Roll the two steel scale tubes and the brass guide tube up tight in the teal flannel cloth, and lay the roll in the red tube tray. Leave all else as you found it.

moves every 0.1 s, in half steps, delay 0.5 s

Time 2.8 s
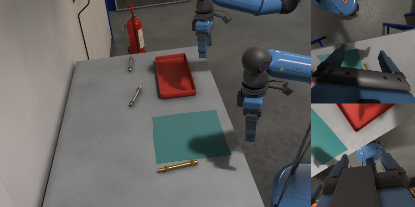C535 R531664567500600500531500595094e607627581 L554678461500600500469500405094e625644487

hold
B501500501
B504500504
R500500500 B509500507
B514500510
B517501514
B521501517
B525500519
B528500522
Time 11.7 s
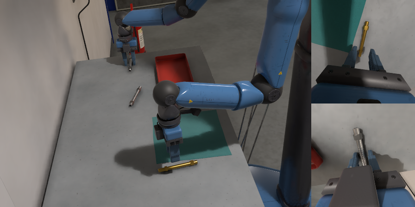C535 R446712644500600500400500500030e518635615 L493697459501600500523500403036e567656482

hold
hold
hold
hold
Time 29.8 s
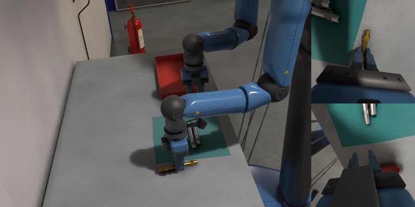C535 R518700539500600499400500494032e574657594 L497711461500600500520500402012e573657484

hold
hold
R506502538 L500480500
R513504574500500500497 L499460502
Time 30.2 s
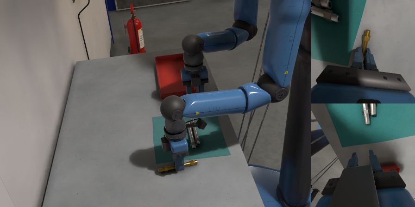C535 R517700539500600500400500494035e573657593 L497711461500600500520500402011e573657484

R512504570 L504446512500504500500
R509502547 L509442522500510500500
R505500523 L509460522500520500500
L506480519500530500500
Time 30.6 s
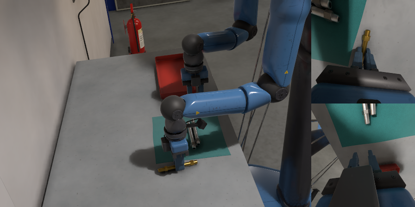C535 R517700539500600500400500494030e573657593 L497711461500600500520500402011e573657484

R498500499 L504492518500534500500
L507496522501536498500
L510498527501536498500
R502500501 L509500529502534501500
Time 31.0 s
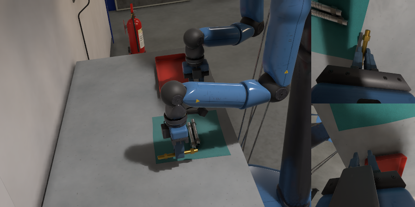C535 R520701553500600499400500494027e582656600 L498699465500600500512500401011e574657484

L511500531502534501500
L511500529500534500500
L509502529500534500500
L509502529502534501500
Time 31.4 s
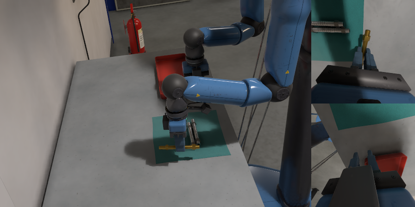C535 R519701553501600500400501494027e582656600 L500698470501600500484500401011e576657485

L511502529502536501500
L511500529500536500500
L511500529500534500500
L511502531500534500500
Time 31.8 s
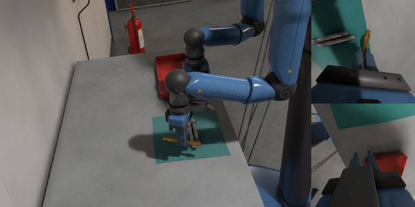C535 R520701553500600500400500494027e582656600 L502698477500600500459500409011e579657485

L509502530500534500500
L509500529500534500500
L511500529502534501500
L511502529502534501500
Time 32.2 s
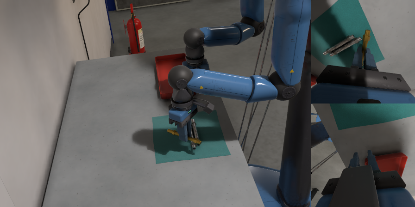C535 R520701553500600500400500494027e582656600 L504699483500600500435500424011e582657486

L511502529500534500500
L509500529500536500500
L509500529500536500500
L509502529500534500500
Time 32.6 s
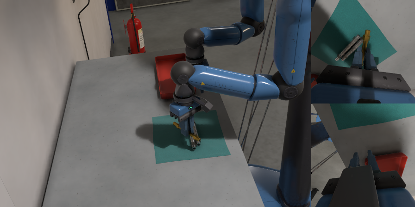C535 R520701553500600500400500494027e582656600 L506699490500600500417500444011e585657485

L509502529500532500500
L510502527501530498500
L508500520503524499500
L504500512502516501500
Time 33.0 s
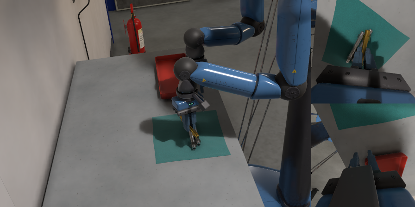C535 R520701553500600500400500494027e582656600 L508700495500600500406500465011e586657485

L502500507
L501500503500502500500
hold
hold
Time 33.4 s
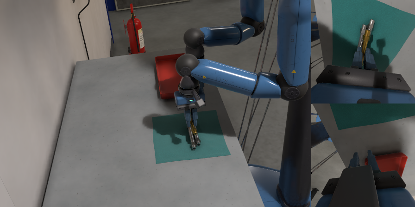C535 R520701553500600500400500494027e582656600 L510700502501600500401501489011e587657484

L500512494
L502526488
L501528490
L499526496500500500514
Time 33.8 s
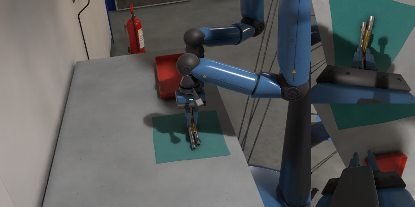C535 R520701553500600500400500494027e582656600 L511700503500600500400500494011e587657484

L500514500499500502508
hold
L500498500500500500500
hold
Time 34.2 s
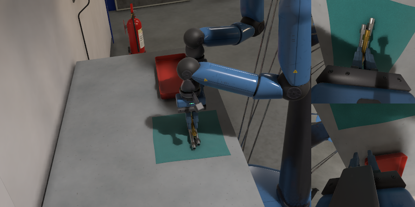C535 R520701553500600500400500494027e582656600 L511705501500600500400501494011e588656484

L500500500
hold
hold
hold
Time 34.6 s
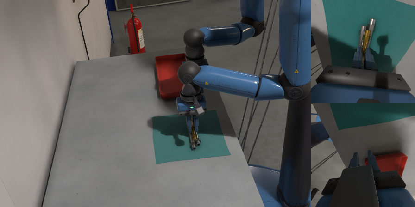C535 R520701553500600500400500494027e582656600 L511707501500600500400500494020e589656483

R500492500e502492501 L500492500e500494500
R500478500e502478501 L500478500e500478500
R500464500e502464501 L500464500e500464500
R500454500e500458500 L500454500e500458500
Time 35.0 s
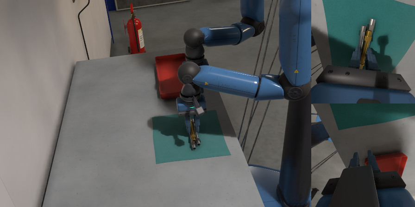C535 R520701553500600500400500494027e582656600 L511707501500600500400500494019e589656483

R500448500e500458500 L500448500e498458499
R500452500e500458500 L500452500e498460499
R500464500e501460503 L500464500e500460500
R500478500e503466503 L500478500e503466499
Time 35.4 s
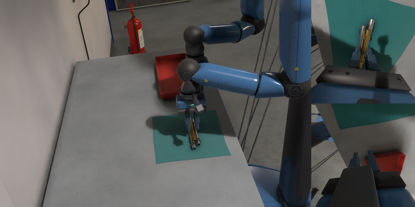C535 R520698553500600500400500494027e582654600 L511703501500600500400500494019e588654483

hold
L502500501
R500500500
hold
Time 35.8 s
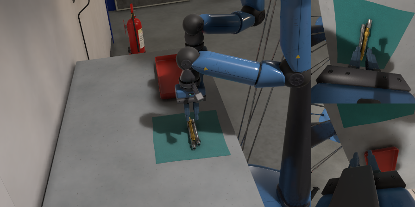C535 R520686553500600500400500494027e582642600 L511692501500600500400500494019e588643484

hold
R504506493499494502500 L507504492500506500504
R509512486499486502504 L517508482500514500500
R514520477500476500500 L526514473500524500500
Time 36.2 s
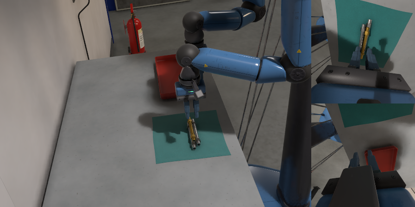C535 R520685553501600500400501494027e582640600 L511691501500600500400500494019e589640483

R516526472500470500500 L532518467500530500500
R517528468500466500500 L536520464500534500500
R518528466500466500500 L536520462500536500505
R518530466500466500500 L537522460499536502500
R520530467500464500500 L537522460497534501500
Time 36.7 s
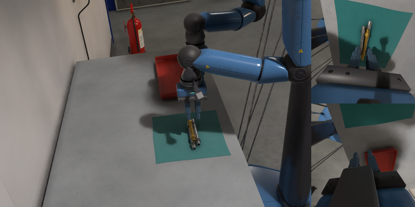C535 R521687551500600500401500486030e582640601 L513693498500600500400500502023e593640483

R520530467498464499504 L539522460498534499500
R517530468498466499500 L538520462500534500504
R517528468500466500500 L536520464500534500500
R517526470500468500500 L533518465498532499500
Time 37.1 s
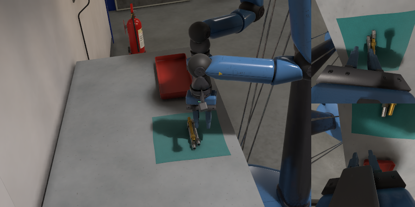C535 R525694543500600500408500461031e580640601 L521697490500600501404500528028e602638484

R512522477498476499500 L526514473498524499500
R507514485498484499500 L517510482500516500500
R504506493 L509506492500510500500
R503502499500498500500 L503502499500504500505
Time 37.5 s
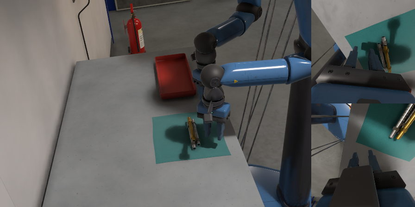C535 R529701536500600500422500437031e577641599 L530702481500600501415500553032e610636489

hold
R500498500500500500503 L500498500
hold
hold
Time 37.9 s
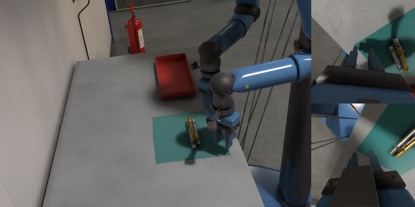C535 R531705532500600500433500426035e576641598 L535705476500600500424500565032e612635492

L500500500500498500497
R500500500500500500497
hold
hold
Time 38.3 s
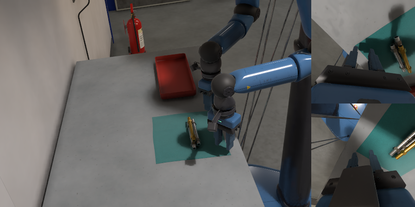C535 R531705531500600500434500425035e576641598 L535705476500600500426500567035e612635493

hold
R500500500500500500506
hold
hold
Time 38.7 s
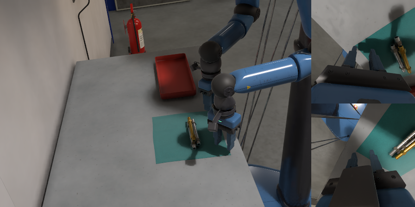C535 R531705531500600500434500425038e576641598 L535705476500600500425500566034e612635493

R498514499 L497510497
R496530499 L495520496
R497532497 L495524496
R499528497 L497522497
R500516500 L498520499
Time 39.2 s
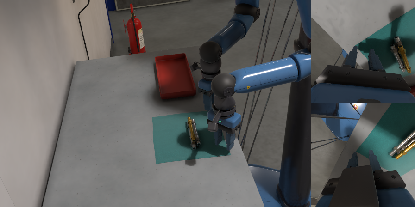C535 R531705531500600500434500425034e576641597 L535705476500600500425500566034e612635493

L500518500
L500510500
L500506500500500500497
L500506500500500500496
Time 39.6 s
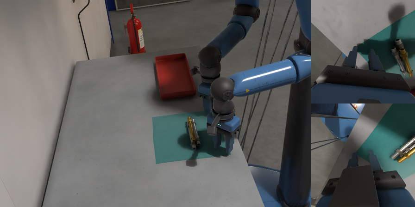C535 R531711531500600500434500425034e575641596 L534710475501600501425500566034e610635493

L500506500500500500509
hold
hold
R498506499500500500490 L499506502500500500495
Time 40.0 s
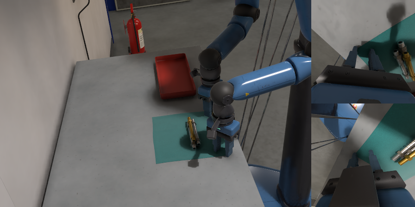C535 R531712531500600500434500425034e575641596 L534712475500600500425500566034e609636493

R497506497500500500490 L497506503500500500490
R495504496500500500490 L496506505500500500490
R495504496500500500490 L494506506500500500490
R494506494500500500490 L494506504501500498490
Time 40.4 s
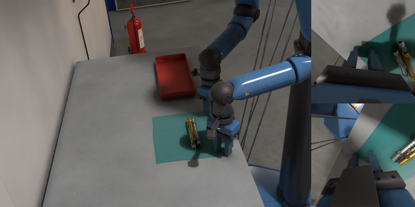C535 R531712531500600500434500425034e575641596 L534712475500600500425500566033e610636492

R494506494500500500490 L494506504501500498490
R495504496 L496506505500500500490
R495504496500500500493 L496506505
R494506494500500500493 L496506505500502500493
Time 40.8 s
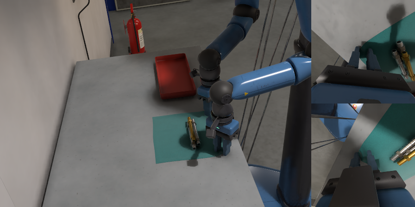C535 R530712530500600500434500425024e574641595 L533712476500600500425500566023e609636491

R495504496500500500495 L494506504500500500493
R495504496 L494506504
R495506496
L497506501
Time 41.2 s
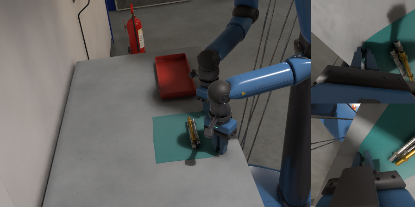C535 R529712529500600500434500425008e574641594 L532712477500600500425500566014e609636491

hold
hold
hold
R496494501500512500500 L496494501502490501500
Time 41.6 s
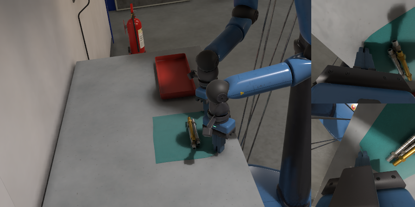C535 R528712528500600500434500425002e573641593 L531712478500600499425500566004e608636490

R490482499500524500500 L489484501502478501500
R486472497500530500500 L485474499500470500495
R484468499500534500500 L485468499500466500500
R481470500500536500500 L484470499500464500500
R481474500503536499500 L481474500500464500500
R479478499502536501500 L477480499501464498500
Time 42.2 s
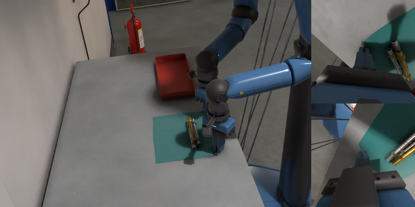C535 R527711528500600500429500429002e573641593 L530711478500600500421500562003e607637490

R475482498500536500500 L475484498501464498500
R475486498500536500500 L475486498500464500500
R473490497500536500500 L475490498500464500500
R475494500500536500500 L475494498500464500500
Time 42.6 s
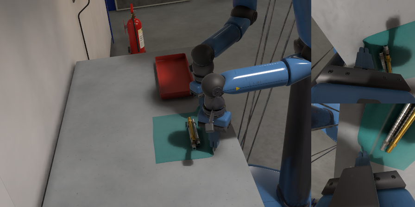C535 R524704527500600500413500450002e571641591 L526704478500600500408500539002e605637489

R477496500500536500500 L475496500500464500500
R475500498500536500500 L477500500500464500500
R475502498500536500500 L477502499500464500500
R479506499500536500500 L480506497500464500500
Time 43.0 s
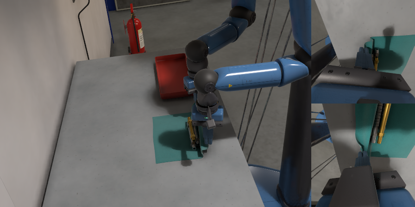C535 R519701527500600500404500473002e570641589 L522701478500600500401500515002e601638488

R481506500500538500500 L482506498500464500500
R484506499500538500500 L485506499500464500500
R488506498499536502500 L489506501500464500500
R492508499502536501500 L489506501500464500500
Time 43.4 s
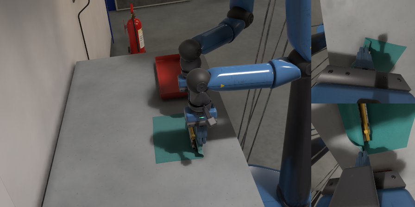C535 R513700527500600500400500504002e566640585 L515700477500600500401500483002e594640487

R492506499500536500500 L492506499500464500500
R492508499500534500500 L494508500500464500500
R494512500500534500500 L493510502500466500500
R491518497500526500500 L490516503500474500500
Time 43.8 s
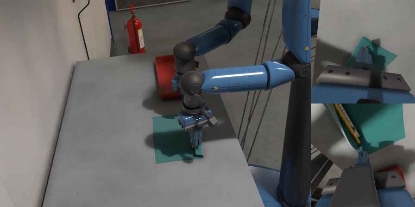C535 R509701526500600500405500530002e564640584 L512702477500600500408501460002e591640487

R489522496500516500514 L486522504499482502514
R492514497500508500510 L491516501499492502510
L498504499500498500500
R501500498
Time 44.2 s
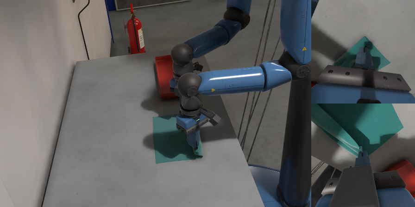C535 R507703526500600500418500557002e563640583 L510704477500600501426501433002e589641487

hold
L500500500
hold
hold
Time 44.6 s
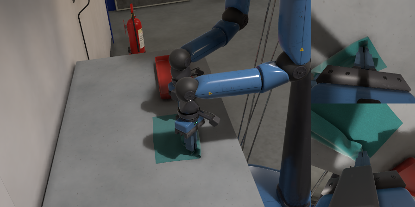C535 R505707526500600500425500566002e561640581 L508707478500600500434500425012e587641486

R494484500500500500510 L494484500500500500510
R481470500500500500514 L482468498500500500514
R453474503 L453474495
R424488506500500500513 L424490489500500500519
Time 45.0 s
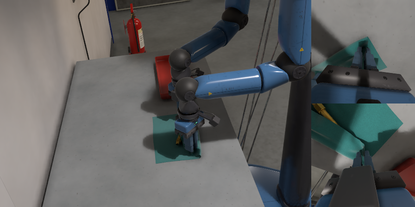C535 R505707525500600500425500566012e561639581 L508707477500600500434500425012e587641486

R408504509 L411504482
R409514512 L412514481
R431514510 L431514485
R455508508 L456508492
